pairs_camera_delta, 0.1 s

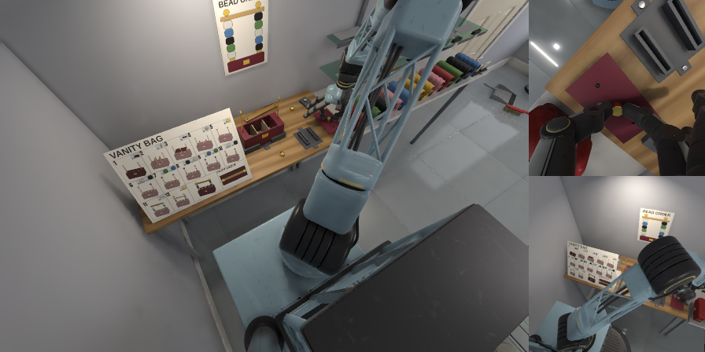R 309 -280 1027, -5 50 87, -96 -27 10, 11, tips 0 -17 175, 30 110 168, 0 17 178, -30 110 168. Camera 800, 0 -51 -86

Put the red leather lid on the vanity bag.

position x=-13 y=-7 z=-23 rotation rx=+0.0 ry=+1.8 rz=+3.0 grip=-11 thumb thumb_x=+0 thumb_y=+20 thumb_z=-9 index index_x=+0 index_y=-8 index_z=+5 middle middle_x=+0 middle_y=-31 middle_z=-16 ring ring_x=+0 ring_y=-8 ring_z=+5
